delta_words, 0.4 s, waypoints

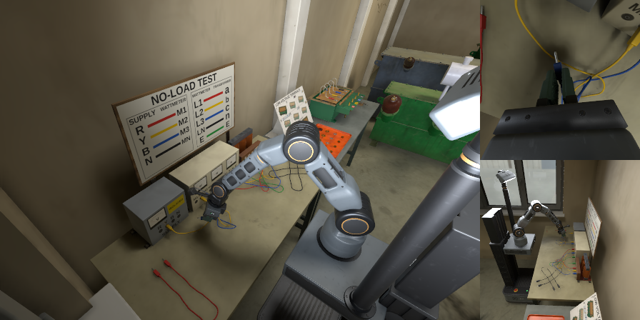R -120 778 604, -38 93 1, 6 1 100, 11. Base. Camera 872, 1 62 78, 100 -2 0

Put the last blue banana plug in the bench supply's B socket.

R left 74 down 5 near 44 cw 29 close 11 B500500500
